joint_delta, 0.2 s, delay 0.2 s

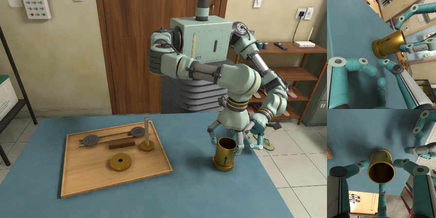R joints 97 25 -95 64 -119 111 130, 622 -193 900, 0 0 -100, 60 80 0, 68, tips 0 -43 146, 37 18 146, -35 23 146. L joints 50 18 -56 88 -115 45 -38, 587 -108 847, 32 -88 -34, 12 -32 94, 10, tips 0 -1 146, 16 -9 108, -16 -10 109. Torso joints 266. Base. Camera 1060 -595 1402, -78 30 -55, 35 94 1

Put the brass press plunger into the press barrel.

R587608469620529545308481t500511501i491499501m508493501 L494542509548507512509499t500501500i500500501m500500500 B500500500
